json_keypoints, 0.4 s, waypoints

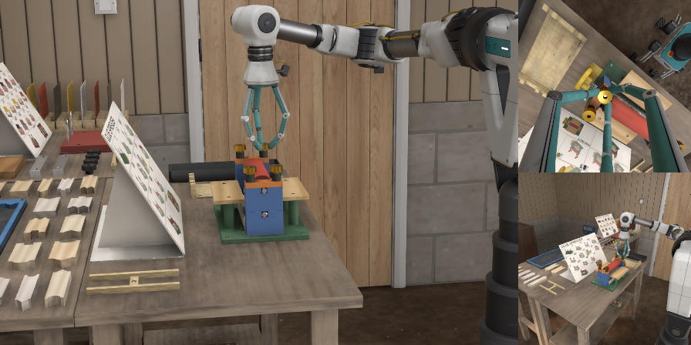R 480 -408 159, 0 0 -100, -11 99 0, 22, tips 0 -16 198, 18 4 198, -10 14 198. Base. Camera 755 1594 588, -13 -96 -24, -99 14 -2
{"arm": {"points": [480.6, -408.2, 279.0, 482.4, -428.5, 158.9, 478.0, -387.1, 159.1], "thumb": [0.0, -16.2, 198.0], "index": [17.7, 3.7, 198.5], "middle": [-10.3, 14.0, 197.9]}, "base": [0.0, 0.0, 0.000]}

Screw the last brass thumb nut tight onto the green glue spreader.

{"arm": {"points": [480.6, -408.9, 280.7, 474.5, -420.3, 160.6, 485.8, -396.3, 160.7], "thumb": [1.0, 0.7, 192.0], "index": [-13.5, -1.2, 186.5], "middle": [4.3, -12.1, 187.0]}, "base": [0.0, -0.1, 0.000]}
